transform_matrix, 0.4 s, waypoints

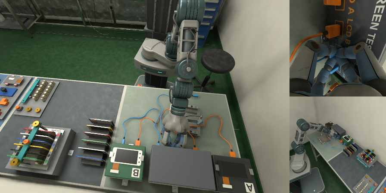R 648 278 55, 68 12 -72, 65 -56 52, 4, tips 0 -16 154, 8 0 152, 0 7 151, -16 0 155. Base. Camera 822 217 689, -51 -18 -84, -34 94 0
matrix: 0.342 0.647 0.682 0.648 0.820 -0.560 0.119 0.278 0.459 0.519 -0.722 0.055; gripper: 0.004; thumb: 0.000 -0.016 0.154; index: 0.008 0.000 0.152; middle: 0.000 0.007 0.151; ring: -0.016 0.000 0.155
base: 0.000 0.000 0.000

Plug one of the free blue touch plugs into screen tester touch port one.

matrix: 0.334 0.641 0.691 0.649 0.819 -0.560 0.123 0.278 0.466 0.525 -0.712 0.055; gripper: 0.000; thumb: 0.000 0.016 0.130; index: -0.030 0.000 0.112; middle: 0.000 -0.030 0.112; ring: 0.031 0.000 0.110
